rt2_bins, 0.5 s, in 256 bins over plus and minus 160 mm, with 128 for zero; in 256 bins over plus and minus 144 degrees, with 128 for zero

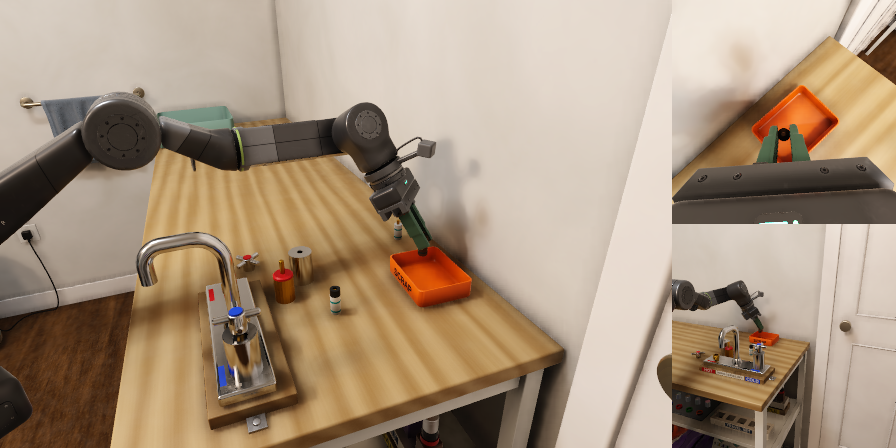R 666 -601 900, 9 -50 -86, -98 -19 0, 15. Camera 22 -834 1262, 76 49 -44, 52 -85 -5

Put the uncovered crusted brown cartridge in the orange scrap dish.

0 128 128 118 128 128 128 254
